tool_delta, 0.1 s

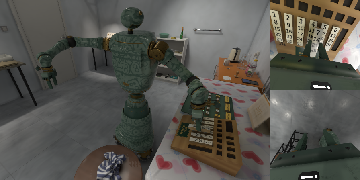R -631 445 890, 0 100 0, -1 0 100, 55. L 347 514 523, 21 97 -12, -50 0 -86, 24. Base. Camera 1369, 0 48 88, 100 1 0

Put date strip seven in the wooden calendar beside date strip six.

R500500500 L507554500499501500490
